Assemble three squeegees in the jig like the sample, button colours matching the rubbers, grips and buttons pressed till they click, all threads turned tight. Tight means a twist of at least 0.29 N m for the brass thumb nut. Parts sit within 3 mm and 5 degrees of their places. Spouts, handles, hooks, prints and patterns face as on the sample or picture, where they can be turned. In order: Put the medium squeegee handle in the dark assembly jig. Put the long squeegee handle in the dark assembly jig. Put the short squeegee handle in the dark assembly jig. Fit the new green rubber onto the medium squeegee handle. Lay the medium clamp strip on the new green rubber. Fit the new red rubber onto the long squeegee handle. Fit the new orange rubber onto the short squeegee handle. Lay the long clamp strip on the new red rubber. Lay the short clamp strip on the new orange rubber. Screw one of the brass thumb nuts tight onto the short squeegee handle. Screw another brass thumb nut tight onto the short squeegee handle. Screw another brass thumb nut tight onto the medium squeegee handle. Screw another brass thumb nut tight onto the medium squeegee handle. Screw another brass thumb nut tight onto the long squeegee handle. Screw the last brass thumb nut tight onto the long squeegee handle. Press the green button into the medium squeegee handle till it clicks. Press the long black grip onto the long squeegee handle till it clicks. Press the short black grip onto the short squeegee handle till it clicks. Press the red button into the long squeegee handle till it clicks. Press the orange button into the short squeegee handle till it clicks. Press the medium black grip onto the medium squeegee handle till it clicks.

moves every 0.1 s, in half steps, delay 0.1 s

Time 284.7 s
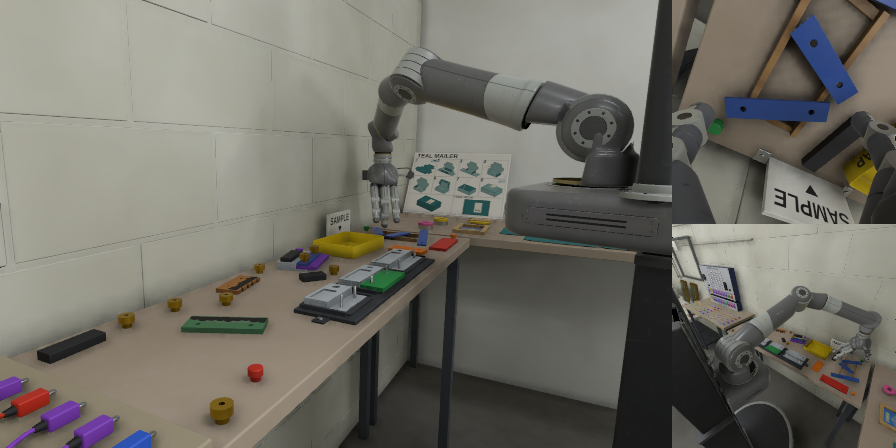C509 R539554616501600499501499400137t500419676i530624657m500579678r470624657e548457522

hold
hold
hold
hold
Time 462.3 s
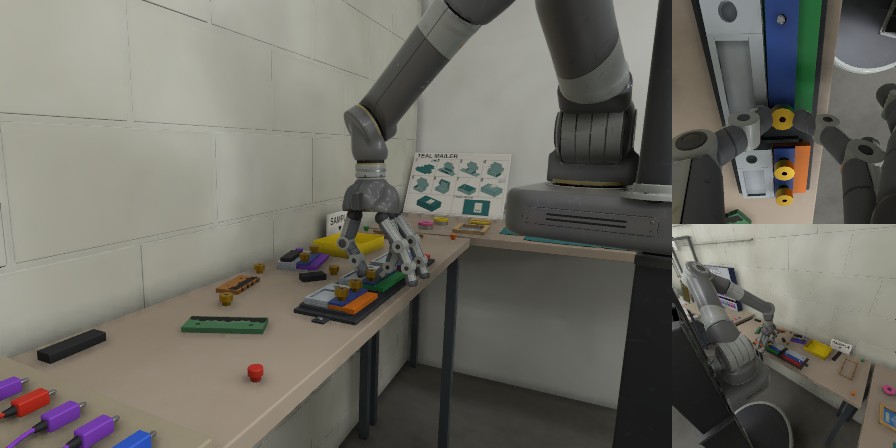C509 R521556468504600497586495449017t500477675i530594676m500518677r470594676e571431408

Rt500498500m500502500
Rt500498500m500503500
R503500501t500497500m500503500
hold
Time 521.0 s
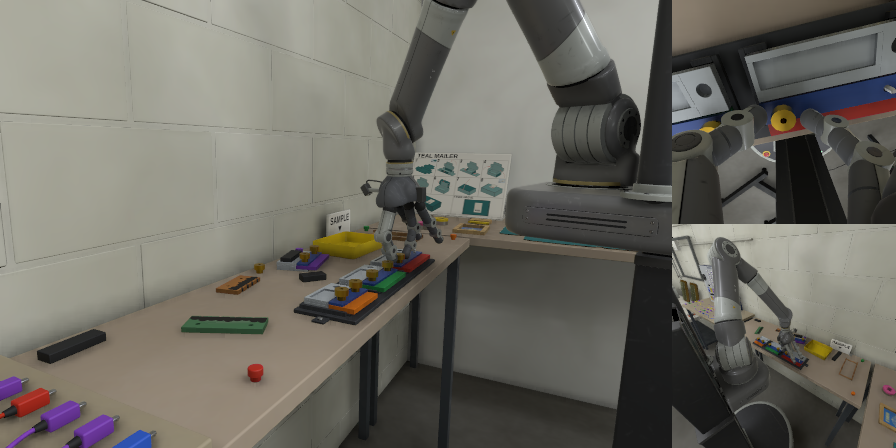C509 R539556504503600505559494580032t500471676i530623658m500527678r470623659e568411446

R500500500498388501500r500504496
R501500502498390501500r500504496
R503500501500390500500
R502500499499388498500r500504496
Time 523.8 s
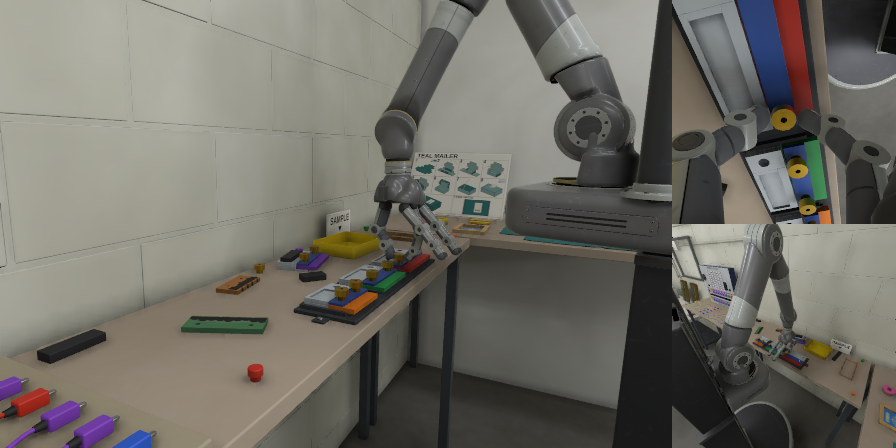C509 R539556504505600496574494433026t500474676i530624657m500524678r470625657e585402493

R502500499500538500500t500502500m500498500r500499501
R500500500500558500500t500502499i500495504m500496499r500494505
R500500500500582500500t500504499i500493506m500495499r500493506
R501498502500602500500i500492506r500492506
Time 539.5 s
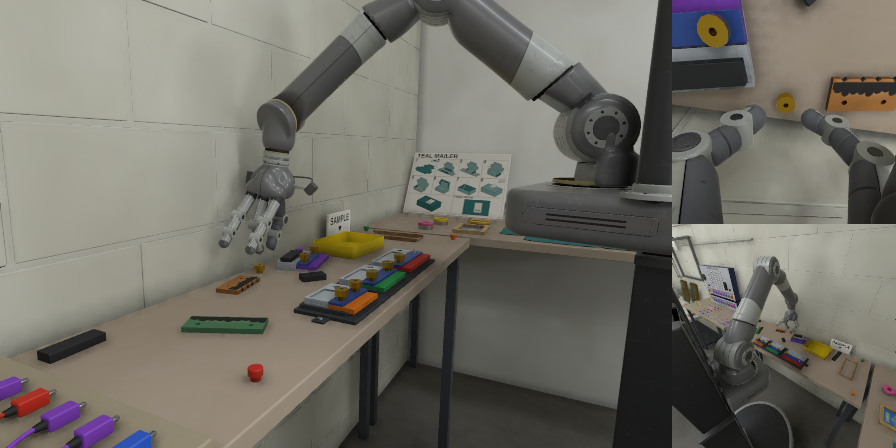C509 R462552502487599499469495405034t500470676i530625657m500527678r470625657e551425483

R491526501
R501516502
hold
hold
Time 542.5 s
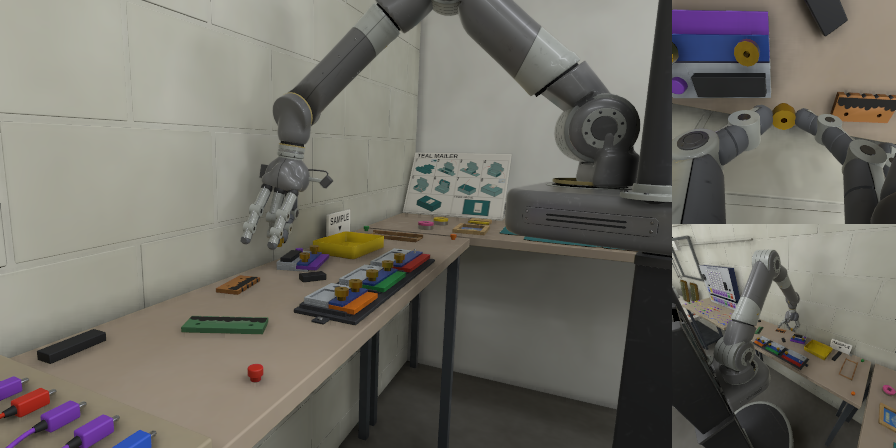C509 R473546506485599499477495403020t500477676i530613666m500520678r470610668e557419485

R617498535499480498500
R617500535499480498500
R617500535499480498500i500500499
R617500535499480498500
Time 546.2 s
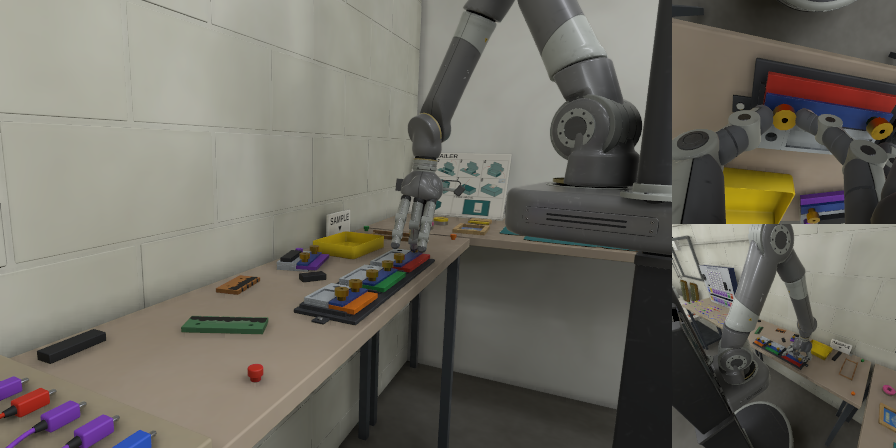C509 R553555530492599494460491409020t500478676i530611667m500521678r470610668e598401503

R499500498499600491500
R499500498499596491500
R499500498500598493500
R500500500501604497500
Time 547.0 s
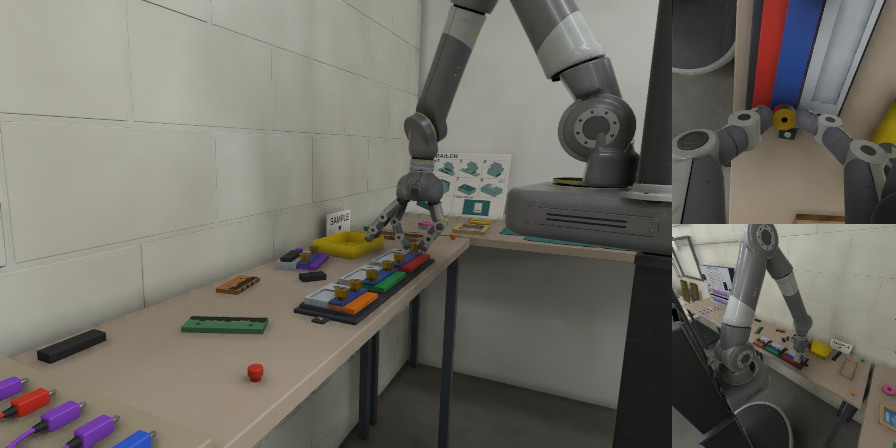C509 R552555529496600501406495533020t500478676i530611667m500521678r470610668e586401489

R501500502503608501500
R501500502503608501500
R500500500500608500500
R501502502500610500500
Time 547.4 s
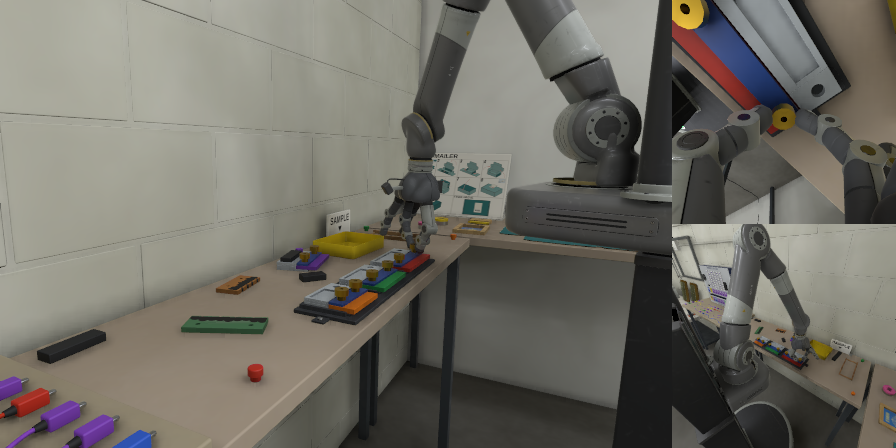C509 R552555529499600505471495596020t500477676i530611667m500520678r470610668e580402481

R501500502502608499500
R500500500502608499500e454524452
R501502502500608500500
R501502502501608502500
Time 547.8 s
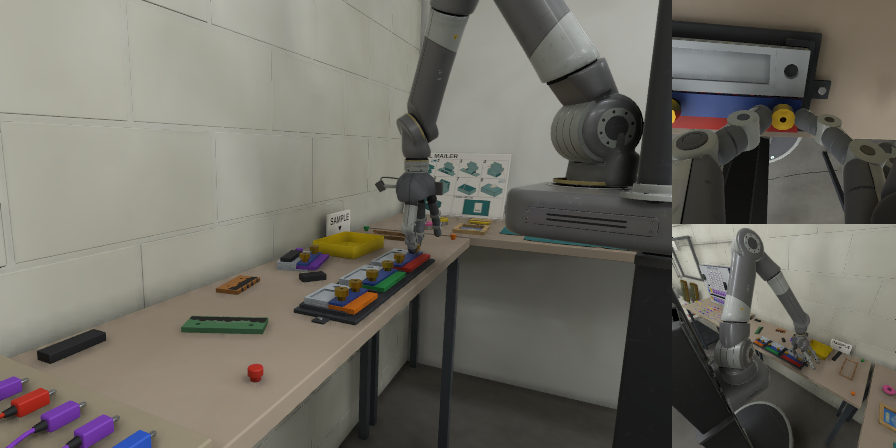C509 R552555529504600504552494585020t500477676i530611667m500520678r470610668e570406472

R501500502503608501500
R500500500502608499500
R500502500500608500500e448546458
R501502502500608500500
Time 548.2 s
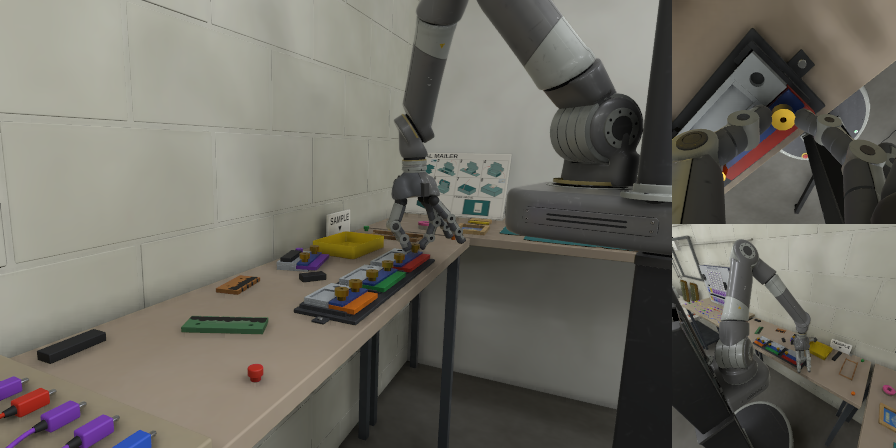C509 R552555529506600501598494518020t500477676i530611667m500520678r470610668e561413463

R501500502500608500500
R500502500500608500500
R502502499502606499500
R503500501502606499500
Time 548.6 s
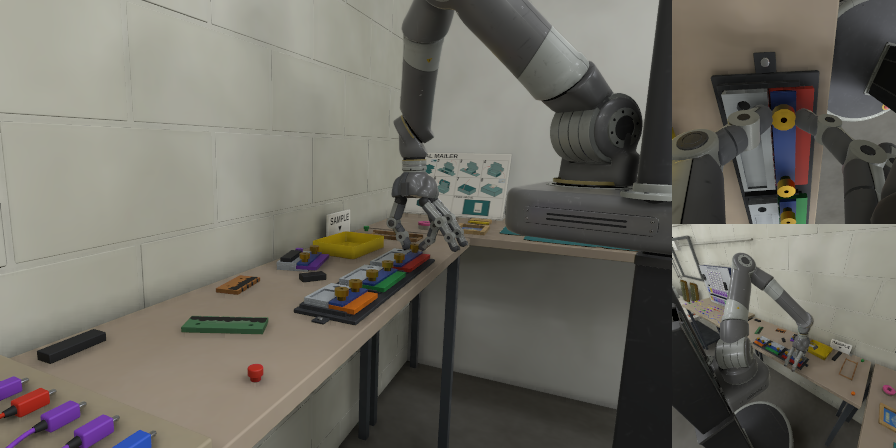C509 R552555530505600497579495439020t500477676i530611667m500520678r470610668e550424455

R503500501500594500500
R500502500500572500500
R500500500500542500500
R502500499500516500500
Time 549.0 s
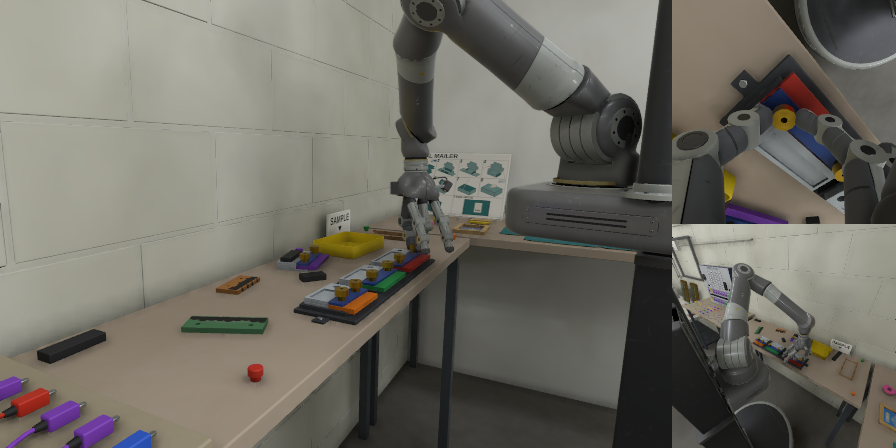C509 R552555529502600495527495404020t500477676i530611667m500520678r470610668e544434449

hold
hold
R500500500498494501500t500503499i500500501m500497499
R500500500498486501500t500501500i500500501m500499500
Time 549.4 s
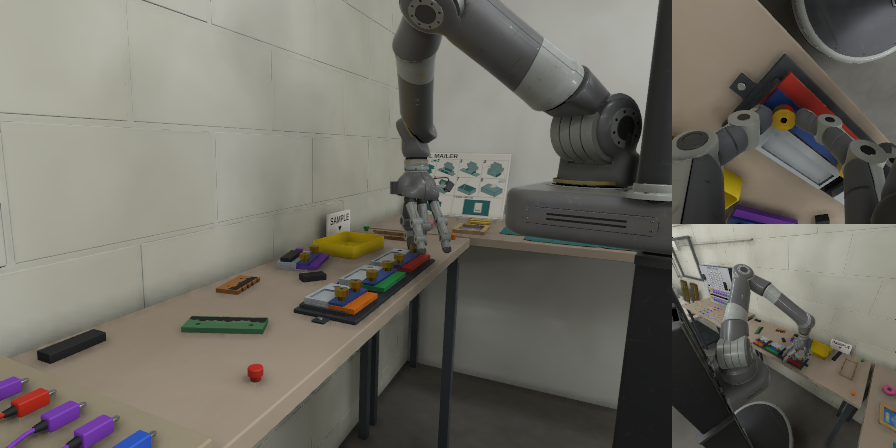C509 R552555529502600495523495403020t500477676i530611667m500520678r470610668e543435448

R501500502500466500500t500499500i500499500m500501500
R500500500500442500500t500497500i500499500m500502500
R499502498500416500500t500496500m500503500
R500500500500396500500t500495500i500502499m500505500r500501499
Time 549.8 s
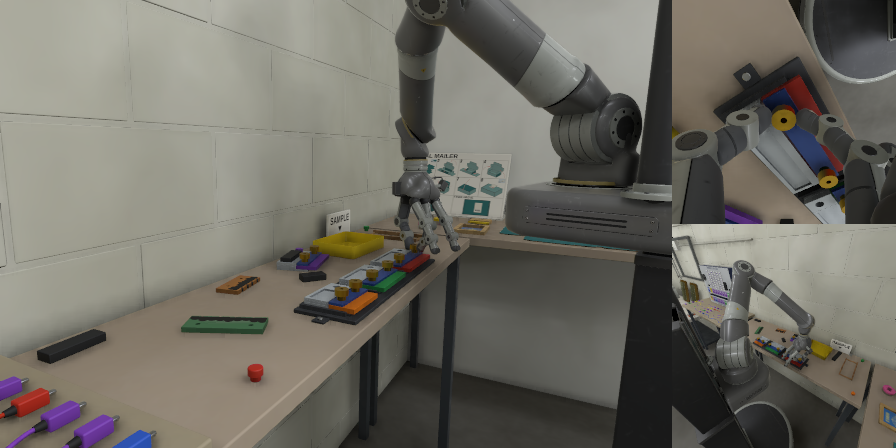C509 R552555529503600495548494412022t500476676i530610668m500522678r470610668e545431451

R502498499500388500500t500496500i500508495r500507495
R500500500500388500500i500510493r500510493
R500500500500388500500i500509493r500509493
R500498500500388500500i500506495r500508494
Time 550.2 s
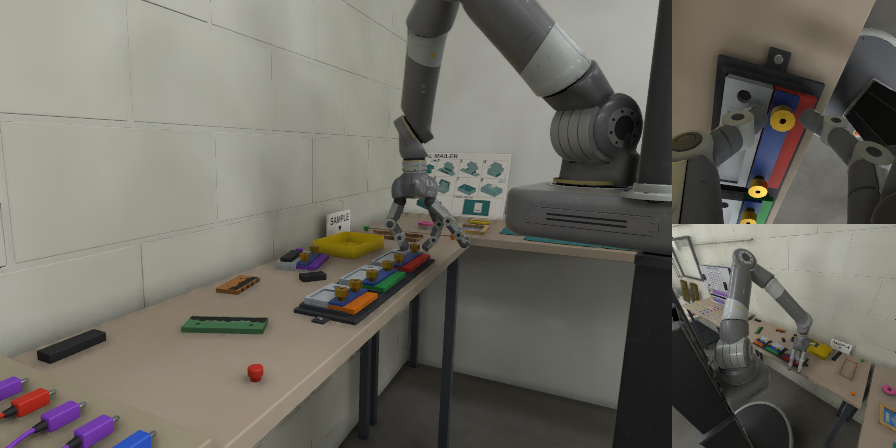C509 R553556529505600499597494477032t500471676i530617663m500526678r470616664e554420457

R500498500500388500500i500504496
R502500499499388498500i500503498
R502500499499388498500r500501499
R500500500498390501500i500501499
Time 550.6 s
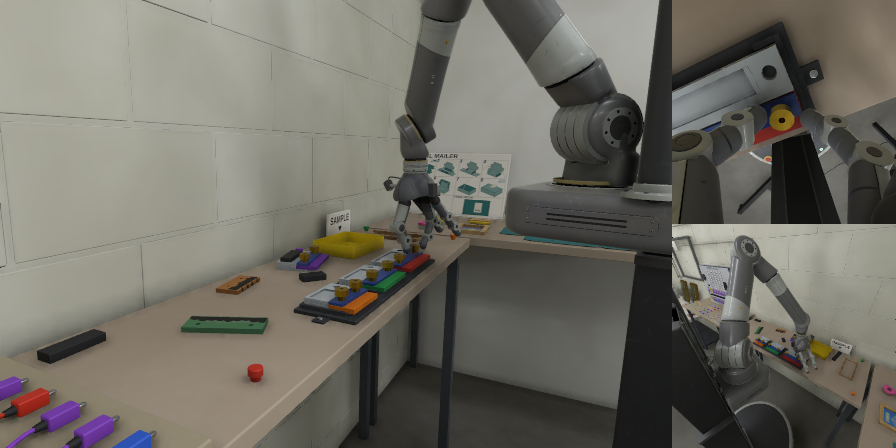C509 R553556530505600504573494568032t500471676i530624657m500527678r470624657e564411466

R500500500498388501500
R500500500500388500500
R502498499500390500500
R502498499500390500500
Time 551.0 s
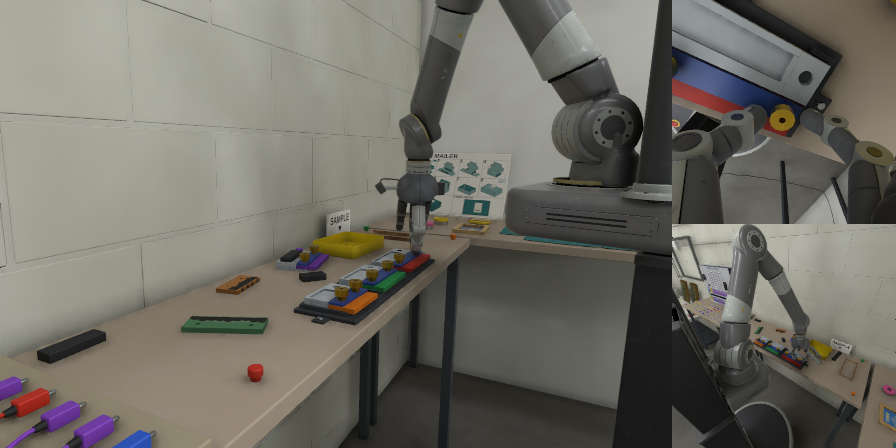C509 R552556529500600506495494600032t500471676i530624657m500527678r470625657e574404476

R501500502498390501500
R500500500497392499500
R500500500499394498500
R500500500500394500500
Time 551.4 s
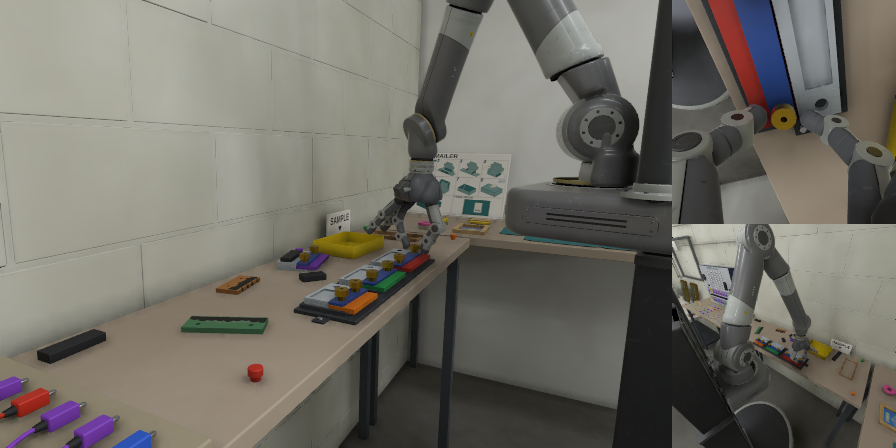C509 R552556529497600503422495562032t500471676i530624657m500527678r470625657e583401485

R501500502498394501500
R501500502498394501500
R500500500500392500500e517502525
R500500500500388500500
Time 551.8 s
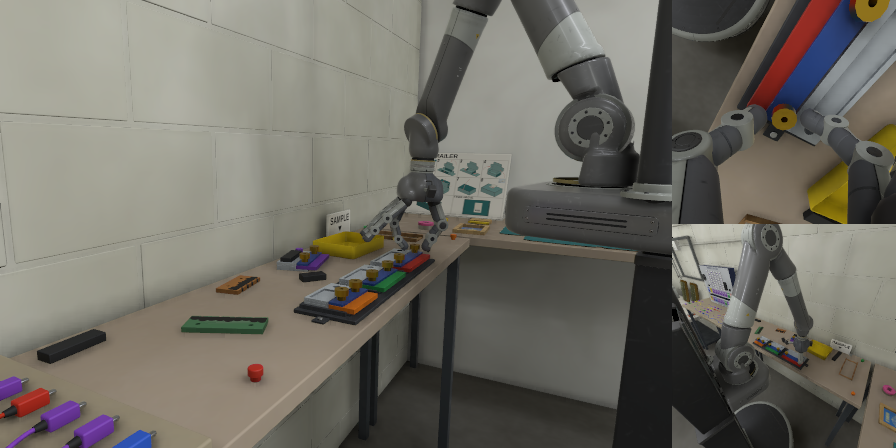C509 R552556530495600500400495495032t500471676i530624657m500527678r470625657e589401493

R500500500499388498500
R501500502499388498500
R500500500497388499500
R500500500498388501500
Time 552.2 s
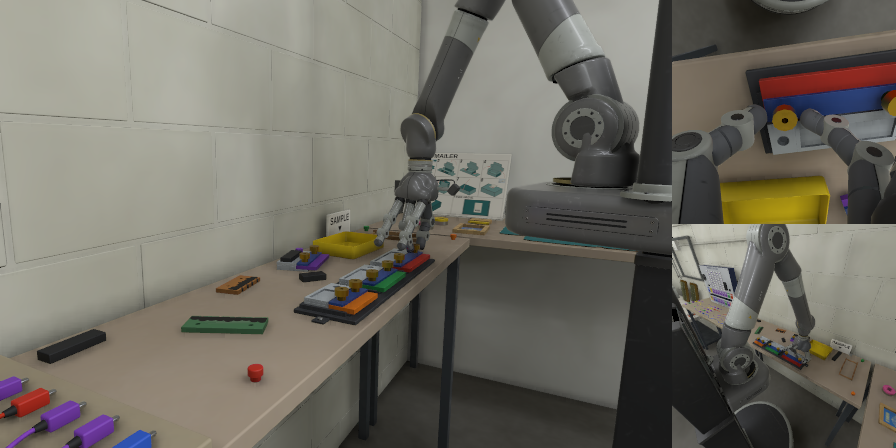C509 R552556529498600496449496414032t500471676i530624657m500527678r470625657e592401499

R500500500500388500500
R500500500500388500500e506504515
R497500499500406500500
R498500501500432500500
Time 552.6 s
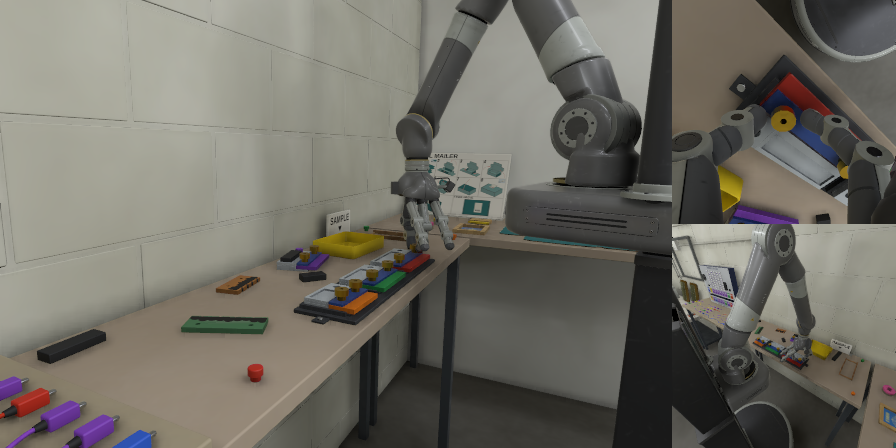C509 R552556529502600495531495405032t500471676i530624657m500527678r470625657e595402504

R500500500500460500500
hold
hold
hold
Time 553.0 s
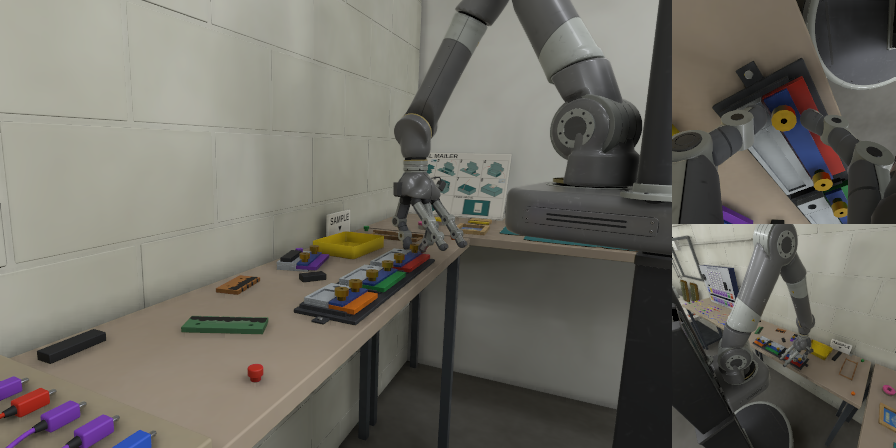C509 R552556530503600496554495416032t500471676i530624657m500527678r470625657e595403505

Rt500502500m500499500
R500498500500504500500t500505500m500495500
R500498500500512500500t500505500
R500500500500520500500t500505500m500495500
R502500499500536500500t500505500m500495500
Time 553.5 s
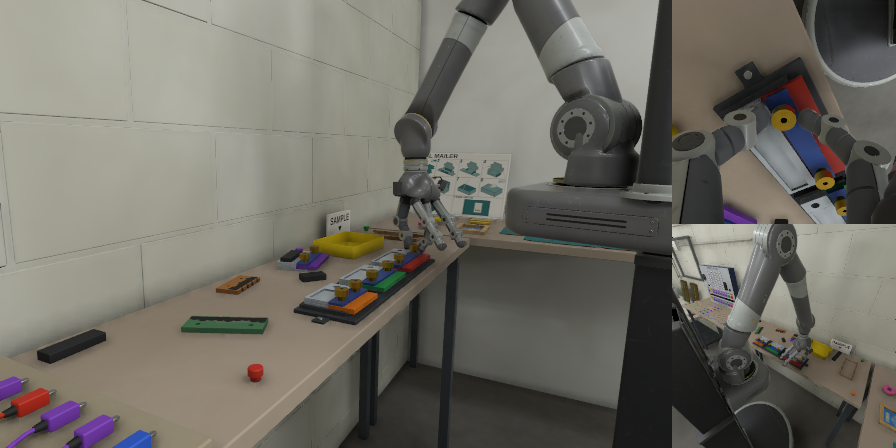C509 R552555530503600496550495413025t500474676i530624657m500523678r470625657e595403505

R502500499500558500500t500503499i500498502m500496499r500497502
R500500500500584500500t500503499i500495505m500496499r500494505
R500500500500602500500t500504499i500493506m500495499r500493506
R500500500500610500500i500492506r500493505
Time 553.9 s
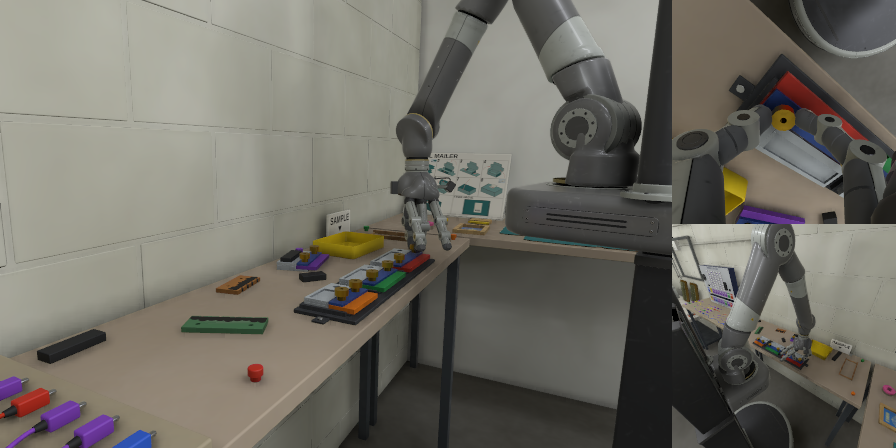C509 R552555529501600495508495400020t500477676i530623658m500520678r470622659e594402503

R500500500500612500500i500496503r500492506
R500500500500612500500i500495504
R500500500500612500500i500495504r500496503e482496469
R500500500502612499500
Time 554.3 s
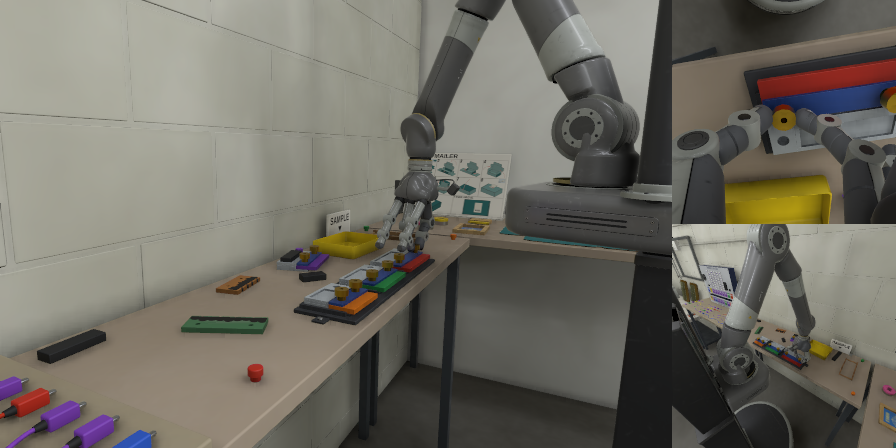C509 R552555529497600496430495429019t500477676i530616664m500520678r470613666e592401498

R500500500502610499500i500499501m500495498r500498501
R500500500501610502500
R500500500501608502500
R500500500500606500500i500502498
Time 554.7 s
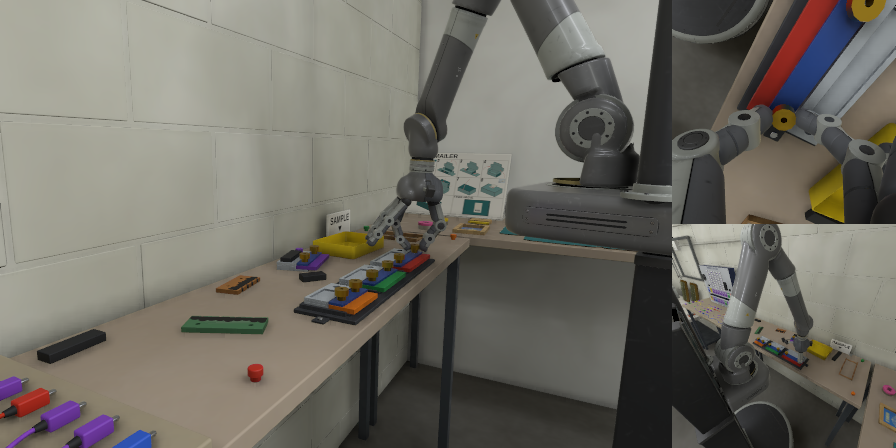C509 R552555529495600500400495507019t500477676i530613667m500520678r470610668e588401491

R500502500500606500500
R500502500502608499500
R500500500502612499500i500498501
R500500500500612500500i500496502e460512454
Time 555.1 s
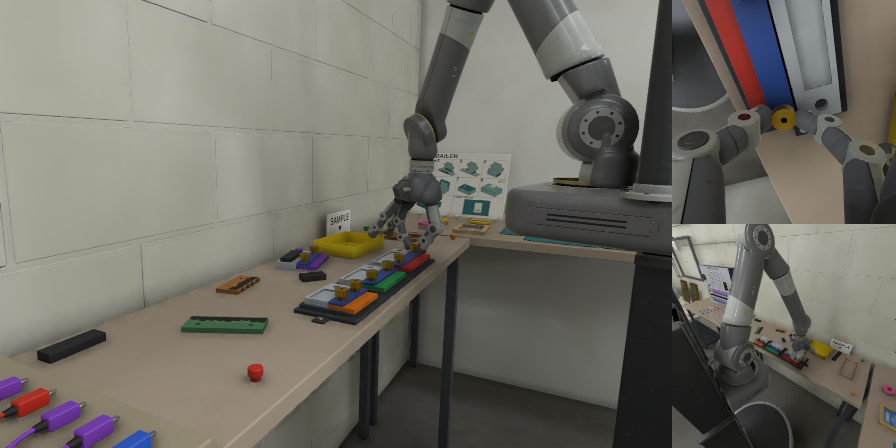C509 R552556529497600504438495578019t500477676i530614665m500520678r470610668e582402484

R501500502500612500500
R501500502502612499500
R501502502502612499500
R503502501500612500500
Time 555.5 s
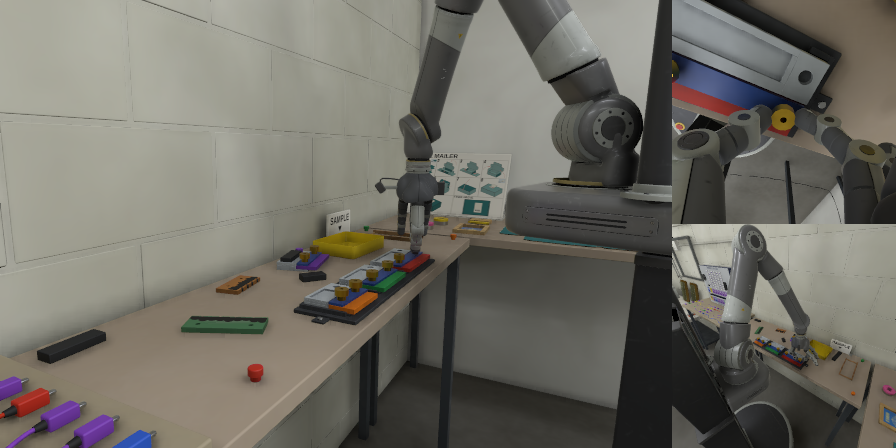C509 R552555529501600505520495598019t500477676i530610668m500520678r470610668e573405474

R503500501500610500500
R500500500502612499500
R500502500502612499500
R502502499500612500500
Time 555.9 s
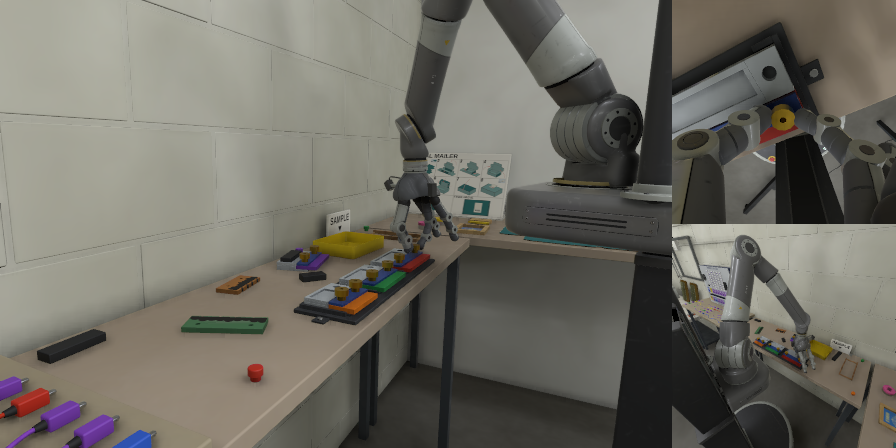C509 R552556530505600502588494548019t500477676i530610667m500520678r470610668e563411465

R503502501500612500500
R501502502502612499500
R500500500502610499500
R502500499500610500500
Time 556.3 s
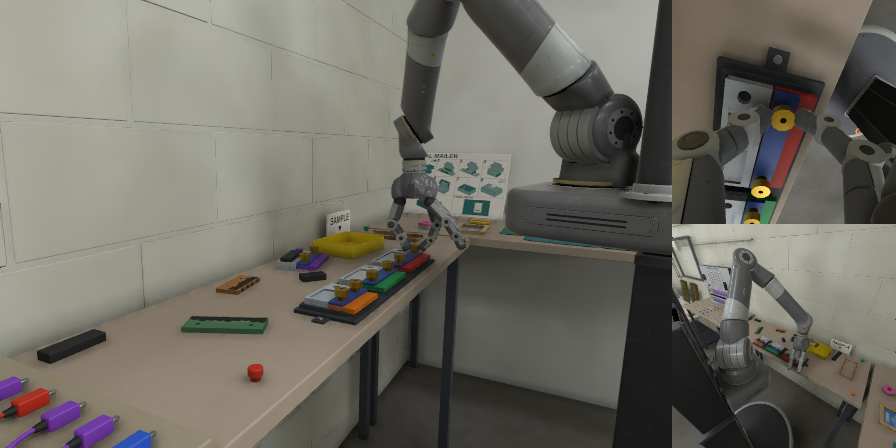C509 R552556530505600499596494474019t500477676i530610667m500520678r470610668e553421457

R503502501500610500500
R502502499500592500500
R500500500500566500500
R501500502500536500500
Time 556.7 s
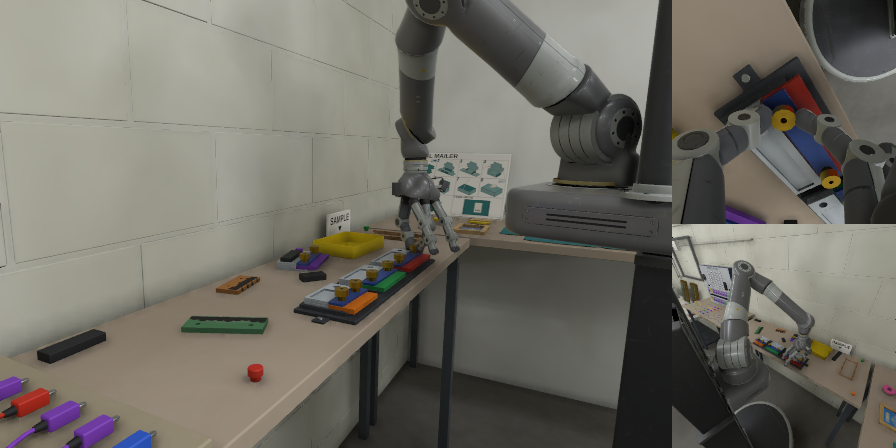C509 R552556529503600496545495411019t500477676i530610667m500520678r470610668e545432450

R500500500500512500500
hold
hold
R500500500500494500500t500502499m500497499
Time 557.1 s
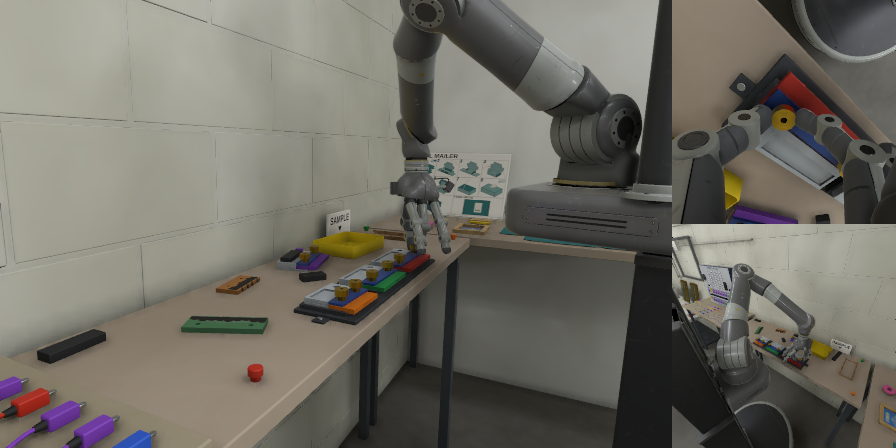C509 R552556529502600495523495403019t500477676i530610667m500520678r470610668e544435449

R500500500500484500500t500501500m500499500
R500500500500464500500t500499500m500501500
R500500500500442500500t500497500m500503500
R502500499500418500500t500496500m500504500
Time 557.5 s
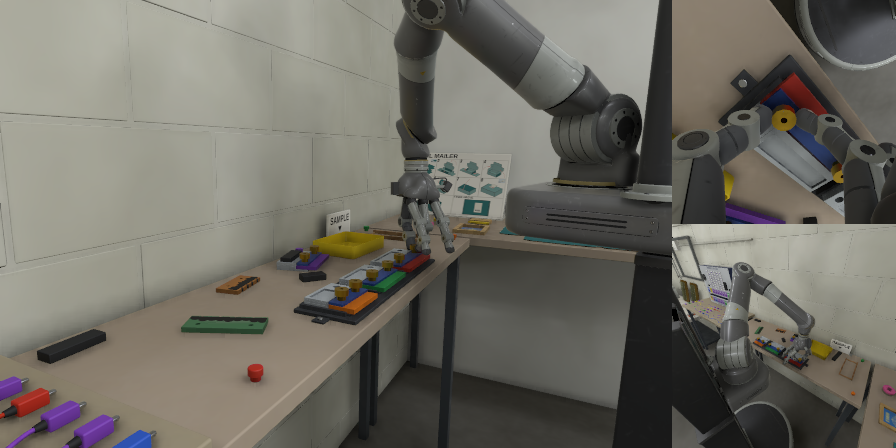C509 R552556529502600496537495407021t500477676i530610667m500521678r470610668e545433450

R500500500498398501500t500494500i500503498m500505500r500503498
R500500500499388498500i500508494r500508494
R500500500500386500500i500509494r500510493
R502500499500388500500i500510493r500509493
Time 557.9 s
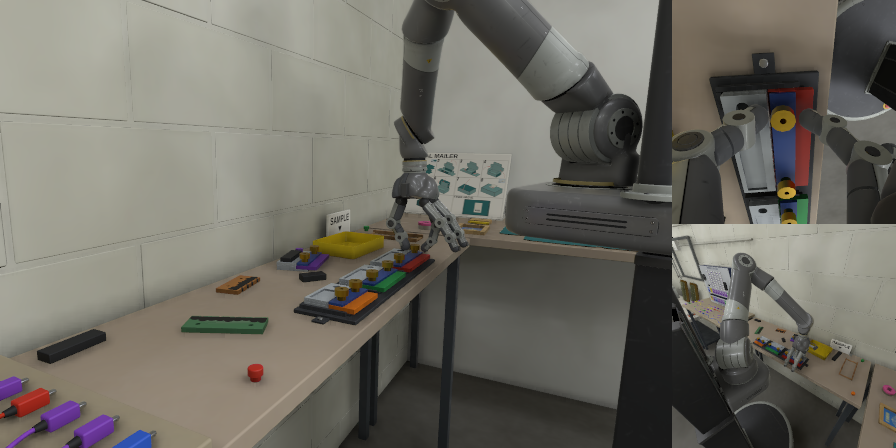C509 R552556529505600497584495446030t500472676i530612667m500525678r470612667e552423456

R502500499500388500500r500507495
R500500500500388500500i500504497
R500500500499388498500t500500499i500502498r500502498
R502500499499388498500
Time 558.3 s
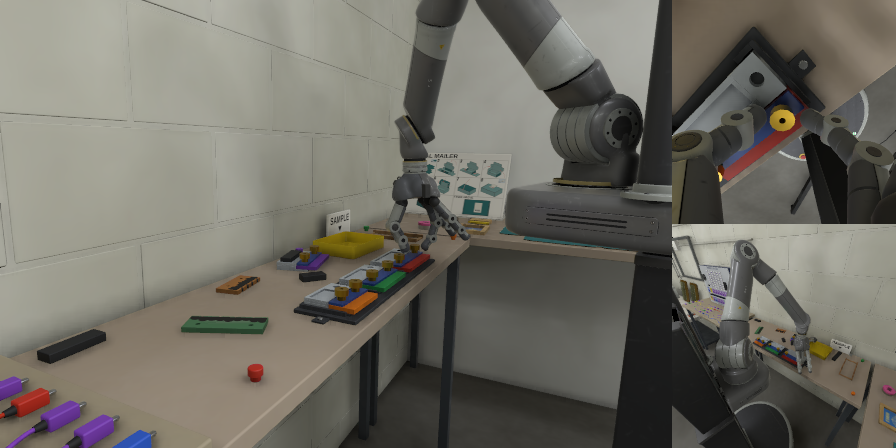C509 R553556529505600502595495531033t500470676i530623659m500527678r470623658e562412464

R500500500500388500500r500501499
R500498500498388501500i500501499r500503497
R500498500498388501500r500503497
R502500499500388500500r500505496
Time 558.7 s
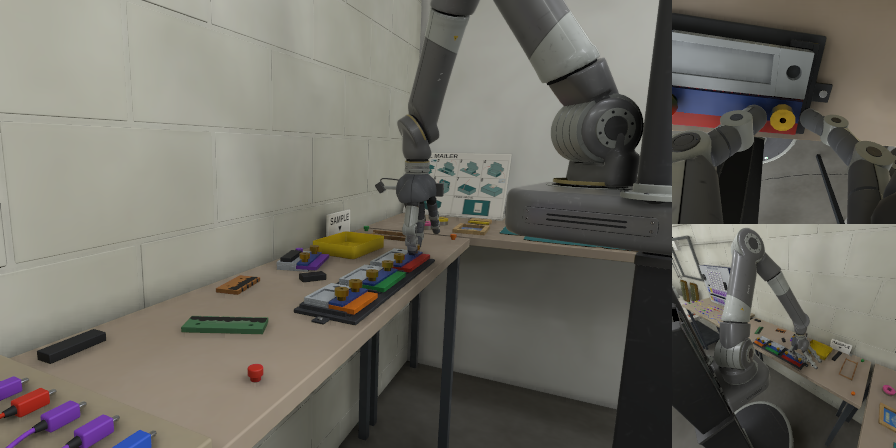C509 R552556530502600505527494596033t500471675i530624657m500527678r470621660e572405474

R503500501500388500500r500503497
R501498502499390498500
R500500500497394499500r500504496
R500500500498394501500
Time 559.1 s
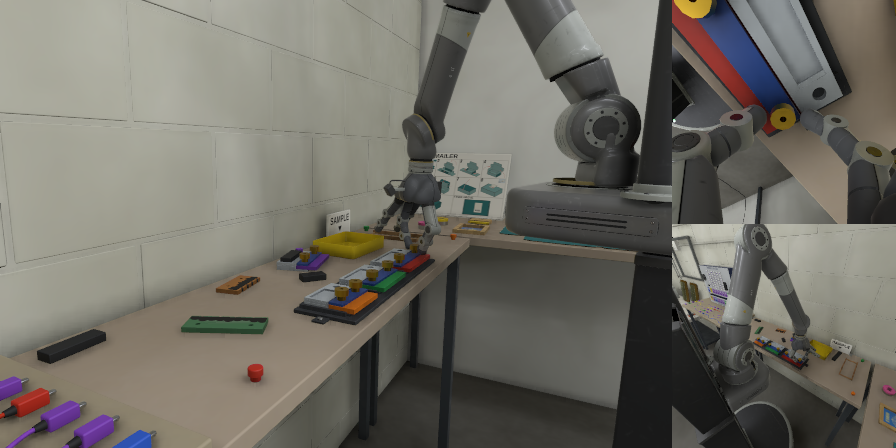C509 R552556530498600505444495583033t500471675i530624657m500527678r470620661e581402483

R501500502498394501500r500505496
R503500501500394500500r500505496e520498528
R500500500500394500500
R499500498499392498500r500501499
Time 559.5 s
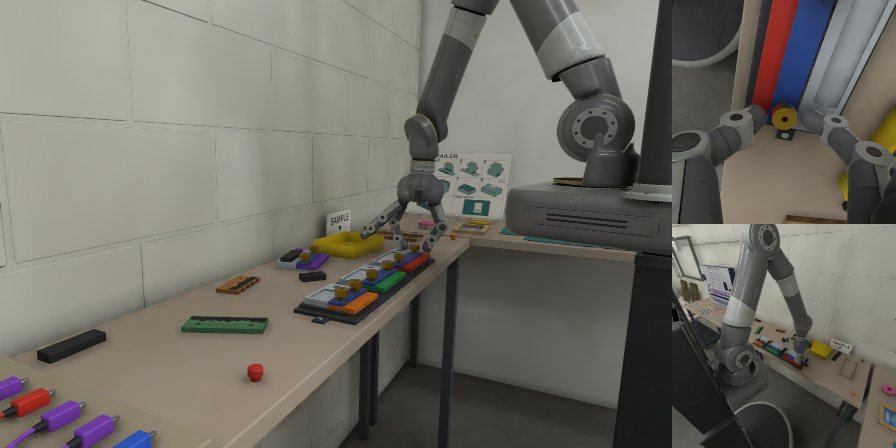C509 R553556530495600501403495525033t500471675i530624657m500527678r470623659e587401491

R501500502497388499500r500501499
R501500502498388501500
R500500500498388501500
R499500498500388500500
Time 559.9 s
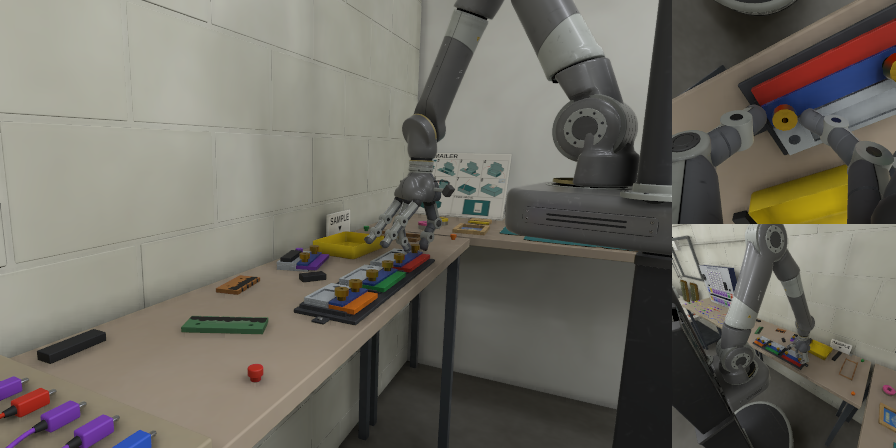C509 R553556530496600497424495435033t500471675i530624657m500527678r470623658e591401498

R498500501500388500500
R500500500500388500500e508506518
R500500500500388500500
R500500500500406500500
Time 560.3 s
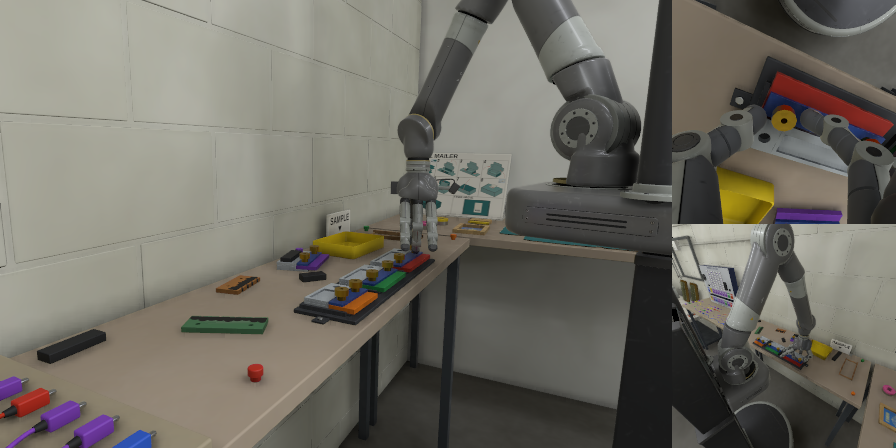C509 R553556529500600495501495400033t500471675i530624657m500527678r470623658e594402503

R500500500499432498500
R500500500499460498500
R498500501500486500500
R500500500
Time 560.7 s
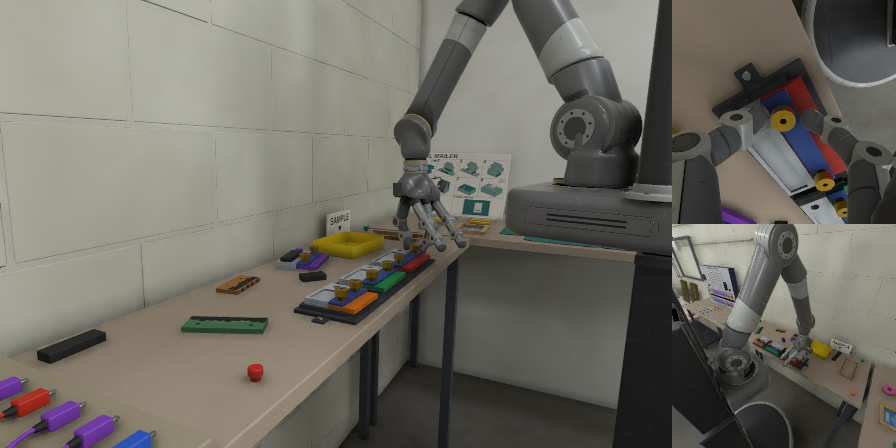C509 R553556529504600496553494415033t500471675i530624657m500527678r470623658e596403506

hold
Rm500498500
R500498500500502500500t500504501m500495500
R500498500500504500500m500495500
